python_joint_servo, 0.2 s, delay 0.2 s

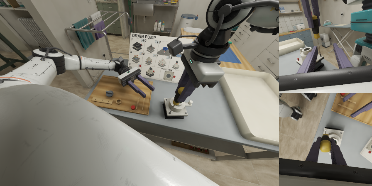R joints 121 8 -107 93 -59 78 135, 402 18 232, 1 0 -100, 85 53 0, 29. L joints 67 58 -96 79 -7 81 63, 400 156 164, -26 -96 -5, -96 27 0, 50. Torso joints 375. Base. Head 32 52. Camera 133 40 526, 52 32 -79, 53 -85 0
right.servo_j([2.113, 0.141, -1.870, 1.626, -1.038, 1.356, 2.354])
right.gripper.move(0.029)
left.servo_j([1.171, 1.008, -1.673, 1.376, -0.119, 1.419, 1.102])
left.gripper.move(0.050)
torso.move(0.375)
base.move(0.000, 0.000, 0.000)
head.move(0.558, 0.914)

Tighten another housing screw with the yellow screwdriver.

right.servo_j([2.039, 0.164, -1.775, 1.622, -1.116, 1.437, 1.741])
right.gripper.move(0.019)
left.servo_j([1.171, 1.009, -1.673, 1.377, -0.119, 1.419, 1.102])
